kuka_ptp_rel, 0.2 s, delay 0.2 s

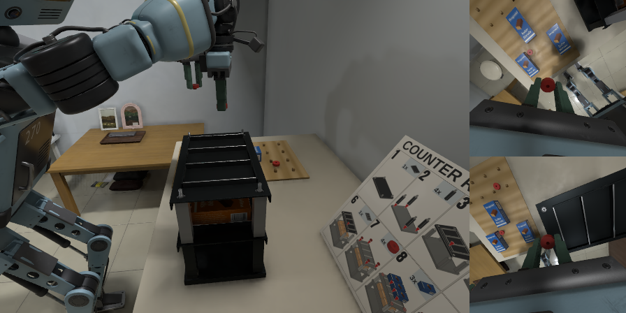R joints 130 26 -84 60 96 -107 52, 616 -226 1126, 0 1 -100, -28 -96 -1, 27. L joints 131 3 -84 55 100 -105 -6, 576 15 1125, -1 0 -100, -86 -50 1, 27. Torso joints 421. Base. Camera 496 -814 1307, 21 85 -48, 97 -25 -2

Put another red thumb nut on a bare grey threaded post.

R: PTP_REL {A1 0.10, A2 0.17, A3 0.07, A4 0.59, A5 0.08, A6 -0.06, A7 0.43}
R: GRIP(0.0)
L: PTP_REL {A1 0.06, A2 0.44, A3 0.10, A4 0.85, A5 0.09, A6 0.02, A7 0.45}
L: GRIP(0.0)
SET_base({forward 26.8, left -10.8, turn_left -4.17})
